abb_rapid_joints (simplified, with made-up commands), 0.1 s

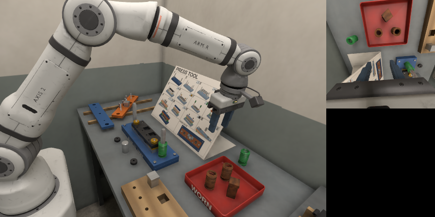R joints 21 32 77 8 75 -114, 624 -188 180, 0 14 -99, -100 -1 0, 50. Torso joints 410. Base. Camera 187 -529 490, 48 76 -44, 85 -52 4
MoveAbsJ [21.3,31.6,76.6,7.8,74.8,-114.1], v10, fine, tool0;
g_MoveTo 49.7;
Set_torso [409.7];
Set_base [0.0,0.0,0.0];

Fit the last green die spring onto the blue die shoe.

MoveAbsJ [20.9,40.1,63.7,5.9,78.1,-112.9], v600, fine, tool0;
Set_base [0.2,0.0,0.0];
